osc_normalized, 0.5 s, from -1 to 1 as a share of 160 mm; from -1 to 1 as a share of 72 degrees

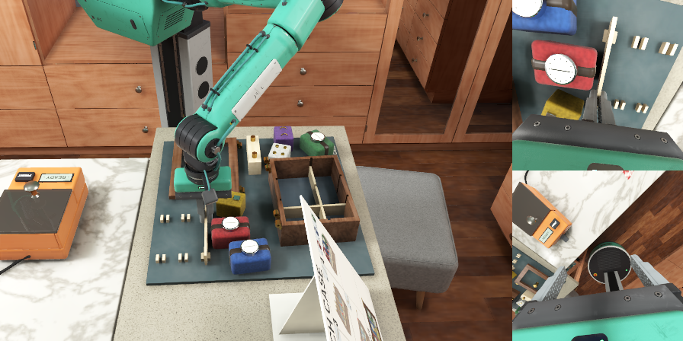R 575 60 347, 0 0 -100, 0 -100 0, 110. L 490 575 37, 0 0 -100, 59 -81 0, 4. Base. Camera 1043 1043 796, -64 -40 -66, -54 84 1

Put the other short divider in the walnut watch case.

[0.000, 0.000, 0.000, 0.000, 0.000, 0.000, -1.00, 0.003, 0.001, 0.115, 0.000, 0.000, 0.000, 1.00, 0.000, 0.000, 0.000]
